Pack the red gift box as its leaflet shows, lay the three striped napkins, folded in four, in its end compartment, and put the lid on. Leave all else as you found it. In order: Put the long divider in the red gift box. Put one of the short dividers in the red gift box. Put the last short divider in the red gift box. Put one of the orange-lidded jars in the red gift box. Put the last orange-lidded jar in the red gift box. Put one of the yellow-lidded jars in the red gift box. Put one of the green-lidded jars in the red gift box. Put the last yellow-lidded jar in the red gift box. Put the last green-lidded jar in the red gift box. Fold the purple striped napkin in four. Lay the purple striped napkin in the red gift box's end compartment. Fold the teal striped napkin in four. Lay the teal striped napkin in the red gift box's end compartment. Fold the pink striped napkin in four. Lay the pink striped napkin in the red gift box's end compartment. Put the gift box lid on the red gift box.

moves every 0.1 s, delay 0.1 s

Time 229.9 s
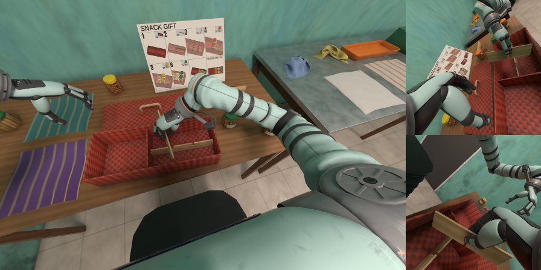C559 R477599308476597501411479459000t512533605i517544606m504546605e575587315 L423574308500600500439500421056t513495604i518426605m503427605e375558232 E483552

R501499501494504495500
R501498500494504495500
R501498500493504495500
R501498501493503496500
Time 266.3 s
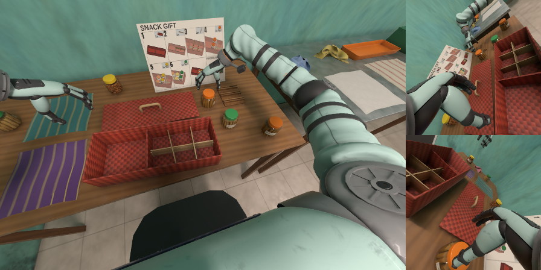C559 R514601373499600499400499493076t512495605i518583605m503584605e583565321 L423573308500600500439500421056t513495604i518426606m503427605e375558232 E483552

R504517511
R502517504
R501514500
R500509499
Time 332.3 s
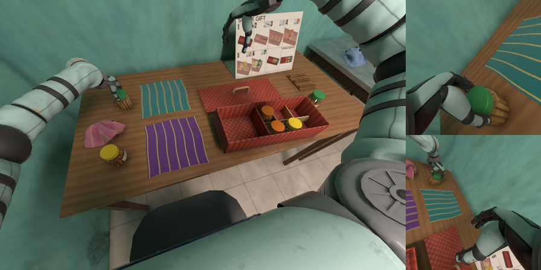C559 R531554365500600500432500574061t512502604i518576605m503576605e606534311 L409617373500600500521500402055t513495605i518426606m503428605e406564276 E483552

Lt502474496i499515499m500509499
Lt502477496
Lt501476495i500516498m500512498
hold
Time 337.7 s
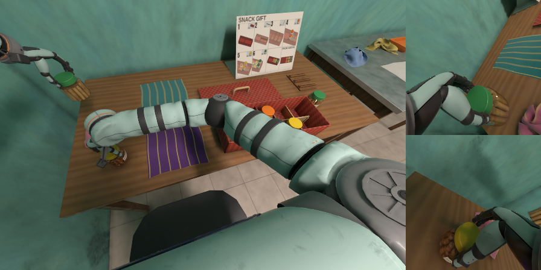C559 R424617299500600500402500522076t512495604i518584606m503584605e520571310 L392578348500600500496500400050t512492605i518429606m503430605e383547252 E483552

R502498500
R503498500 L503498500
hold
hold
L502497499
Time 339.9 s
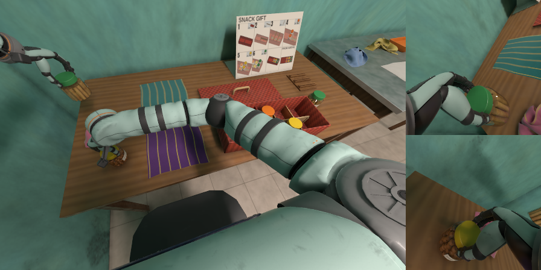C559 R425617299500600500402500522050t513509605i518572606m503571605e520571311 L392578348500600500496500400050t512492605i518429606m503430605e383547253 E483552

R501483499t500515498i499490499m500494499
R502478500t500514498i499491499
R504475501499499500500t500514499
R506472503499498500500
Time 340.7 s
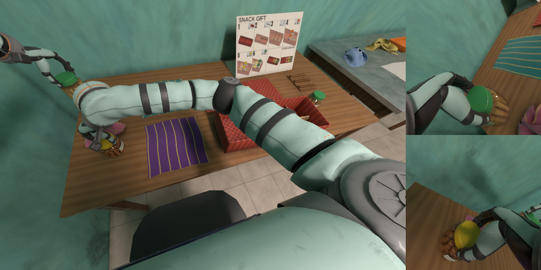C559 R430599303500600500402500518051t512508605i518572605m503571605e525561317 L392578348500600500496500400050t512492605i518429606m503430605e383547253 E483552

R528480517500494500500t501522497
R528480517500494500500t501521497i499487499
R529481516499493499500t501519497i499488499m500493499
R530482515499493499500
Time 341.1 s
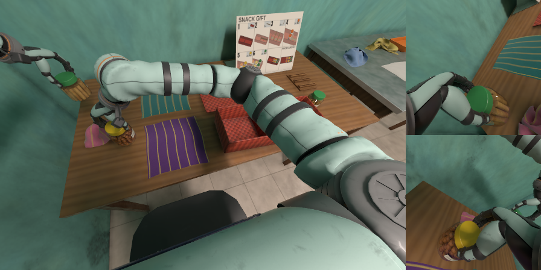C559 R441590310499600500400499508050t512508605i518572605m504571605e537558322 L392578348500600500496500400050t512492605i518429606m503430605e383547253 E483552

R533485514500494500500t501518498
R536490512500493500500i500489499
R537493510500493499500t501517498m500494499
R537496508500494499500
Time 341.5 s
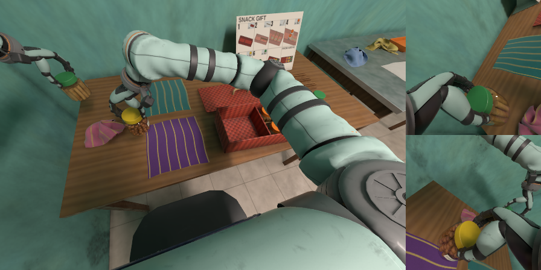C559 R455584317499600500400499497051t512508604i517572605m503571605e550556326 L392578348500600500496500400050t512492605i518429606m503430605e383547252 E483552

R537496507499494500500
R537496508499494500500
R535497508500494499500
R533497506500494499500
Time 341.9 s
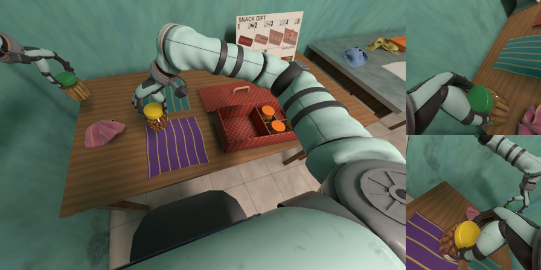C559 R471583321499600500401499488051t512508604i518572605m503571605e565557326 L392578348500600500496500400050t512492605i518429606m503430605e382547252 E483552

R528497505500495499500
R524498505499496499500
R519498504499497500500
R514498502500498500500
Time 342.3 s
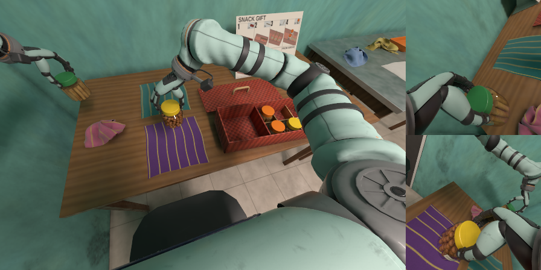C559 R483582324500600500402500480051t512508604i518572605m503571605e576556325 L392578348500600500496500400050t512492605i518429606m503430605e382547252 E483552

R508498500
hold
hold
hold
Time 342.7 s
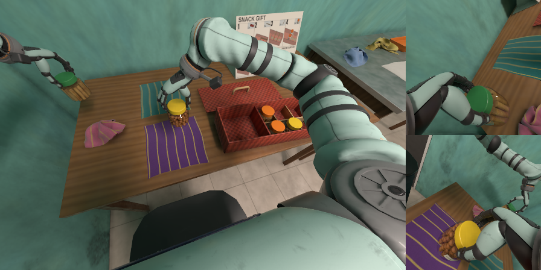C559 R487582325500600500402500479051t512508604i518572605m503571605e579556324 L392578348500600500496500400050t512492605i518429606m503430605e382547252 E483552

hold
hold
R501499499
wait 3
Rt502516498 B500498500
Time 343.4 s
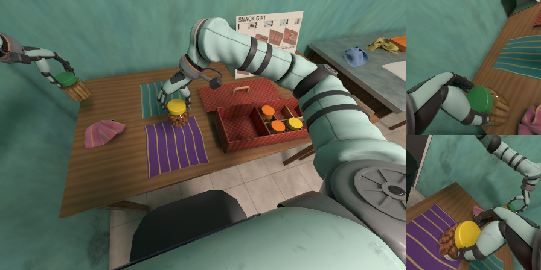C559 R487582325500600500402500479051t512508604i518572605m503571605e579556324 L392578348500600500496500400050t512492605i518429606m503430605e382547252 E483552

B500492500
B500484500
B500476500
Rt501519498m501494499 B500468500
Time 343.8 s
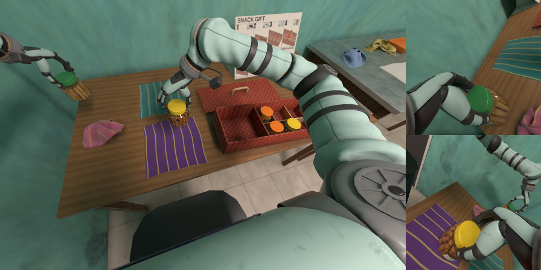C559 R487582325501600500402501479051t513508604i518572605m503571605e581557325 L393579348501600500496500400050t512492605i518429606m503430605e384547253 E483552

R504498500 B500460500
B500453500
B500447501
B500443501
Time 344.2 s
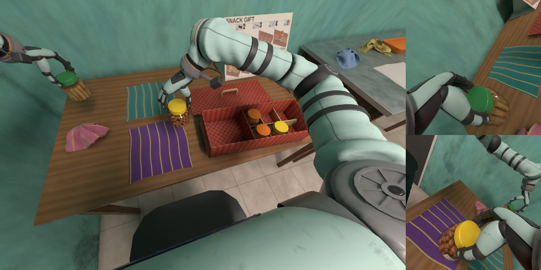C559 R487582325500600500402500479051t513508604i518572605m504571605e580556324 L393578348500600500496500400050t512492605i518429606m503430605e383547253 E483552

B500439500
B500435500
Ri499488499m500493499 B500432500
B500432500
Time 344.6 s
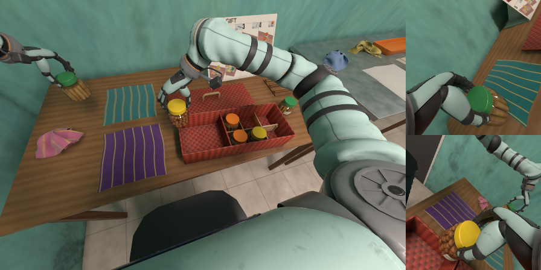C559 R487582325500600500402500479051t513508604i518572605m504571605e580556324 L392578348500600500496500400050t512492605i518429606m503430605e383547253 E483552

B500432500
B500433500
B500434500
B500438500
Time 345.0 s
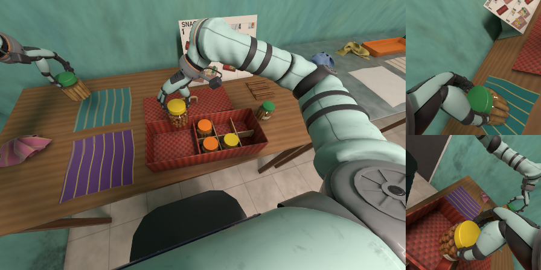C559 R487582325500600500402500479051t513508604i518572605m503571605e579556324 L392578348500600500496500400050t512492605i518429606m503430605e382547252 E483552

B500442500
B500447500
B500453501
B500460501
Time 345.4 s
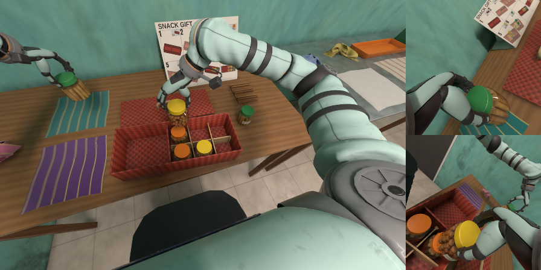C559 R486582325500600500402500479051t513508604i518572605m503571605e578556324 L392578348500600500496500400050t512492605i518429606m503430605e381547252 E483552

B500467500
B500475500
B500483500
B500492500
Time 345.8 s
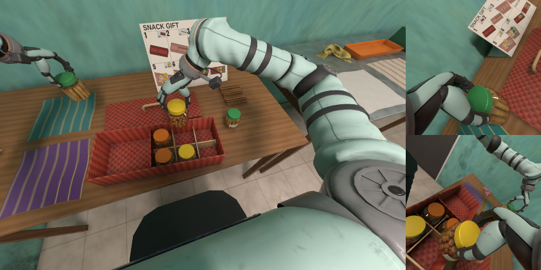C559 R486582325500600500402500479051t513508604i518572605m503571605e578556324 L392578348500600500496500400050t512492605i518429606m503430605e381547252 E483552

hold
Rt500519497
hold
hold
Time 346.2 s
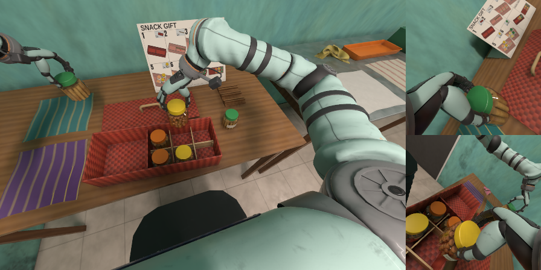C559 R487582325500600500402500479051t513508604i518572605m503571605e579556324 L392578348500600500496500400050t512492605i518429606m503430605e382547252 E483552

hold
R503502497t500518498i499489500
R503505494t500517498m501494499
R502507492501500500500t500516498i499490499
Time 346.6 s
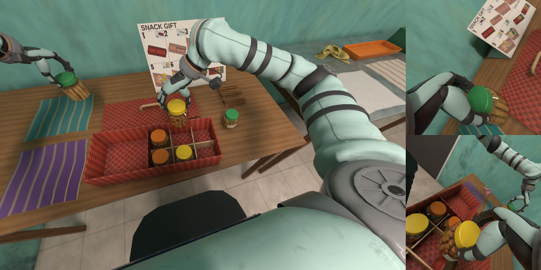C559 R487583324500600500402500479051t513508604i518572605m503571605e579557324 L392578348500600500496500400050t512492605i518429606m503430605e382547252 E483552

R502509491i500490499
R503511492501500500500t501517498i500489499
R503513494
R502514497
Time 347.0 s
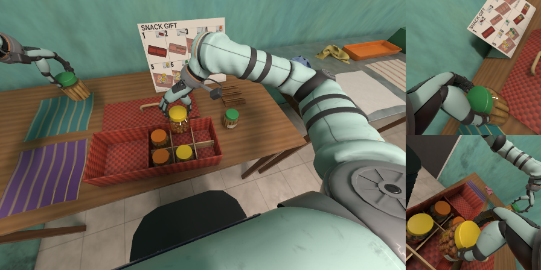C559 R488588321500600501402500479051t512508604i518572605m504571605e581560323 L392578348500600500496500400050t512492605i518429606m503430605e382547253 E483552

R502515498t501516499i499490500
R501516498
R501515499
R501515499t502520498i499488499m500493499
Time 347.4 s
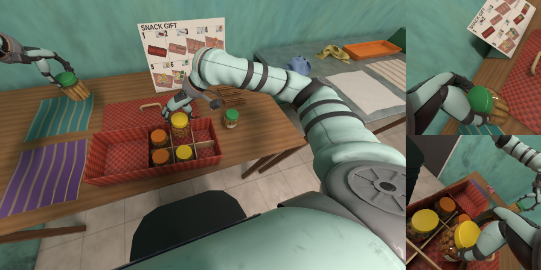C559 R488595321500600501402500479051t512508604i518572606m504571605e582565322 L392578348500600500496500400050t512492605i518429606m503430605e382547252 E483552

R501515499t502524496i499485498m500492498
R501515499t502526495i499484498m500491498
R501515499
R501515499t502524496
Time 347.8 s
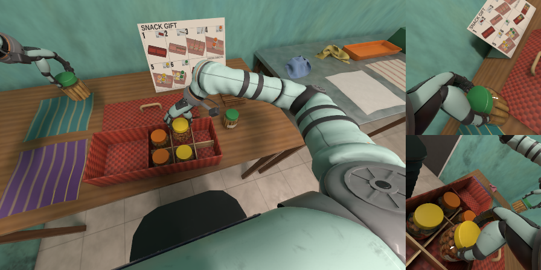C559 R488603321500600501402500479050t513508605i517571605m504571605e582569320 L392578348500600500496500400050t512492605i518429606m503430605e382547252 E483552

R501515499t502522497i500486499m500492499
R501514498t501520497i500487499m500493499
R501512499t501518497i499489499m501494499
R501509499t501516498i499490499
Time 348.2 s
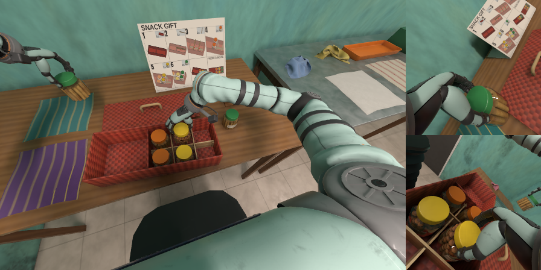C559 R488610321500600501402500479050t513508605i518572605m503571605e582574319 L392578348500600500496500400050t512492605i518429606m503430605e382547252 E483552

R501508499t501515499m501495500
R501506499i500491500
R500503499
R500501499t501519498i499489500m500493499
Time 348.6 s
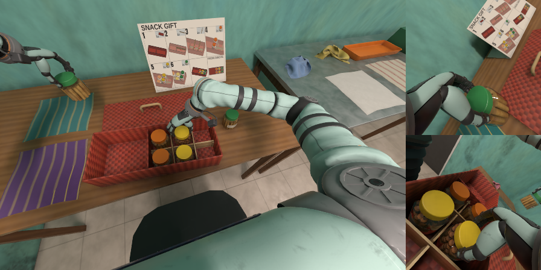C559 R488615321500600501402500479051t513508605i517572605m504571605e583577318 L392578348500600500496500400050t512492605i518429606m503430605e382547253 E483552

Rt501523496i499485498m500492498
Rt502525495i499484498m500491498
Rt502526495
Rt501519497i500488499m500493499
Rt500506500i500496500m500498500
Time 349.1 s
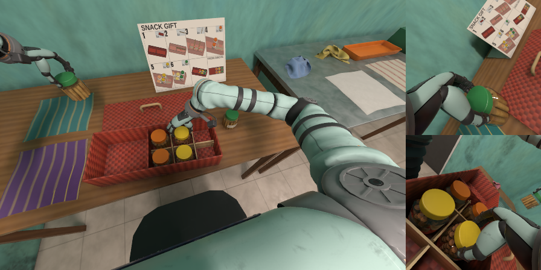C559 R488615321500600501402500479052t513507604i518572605m503571605e582577317 L392578348500600500496500400050t512492605i518429606m503430605e382547253 E483552

Rt500499500i500501500m500501500
Rt500499500i500501500m500501500
Rt500499500i500502500m500502500
Rt500498500i500502500m500503500
Rt500495500i500505500m500505500
Ri500503500
Rt500497500m500502500
hold
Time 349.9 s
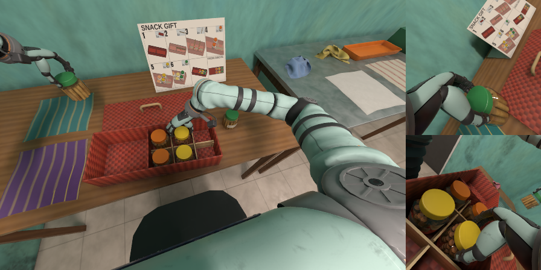C559 R488615321500600501402500479062t513502605i518577605m503577605e582577317 L392578348500600500496500400050t512492605i518429606m503430605e382547253 E483552

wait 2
R501495499t500495500i500505500m500506500 L507498497
R501491499 L513498494500501500500
R501488499i500504500 L518499492500502500500
R501486499 L522499491500503500500
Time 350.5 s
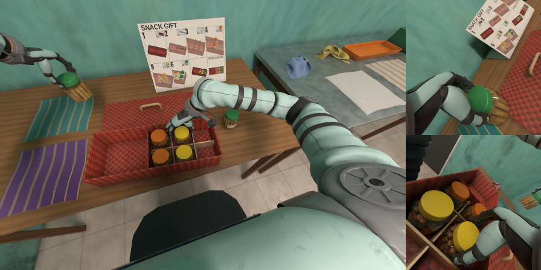C559 R488614321500600501402500479071t513497605i518581605m503581605e582576318 L395578347500600500495500400050t512492605i518429606m503430605e382547252 E483552

R502483499 L527499489500503500500
R503480500 L532499488500504500500
R507479502500498500500 L536499486500504500500
R512480505500497500500e507492501 L540499485500504499500
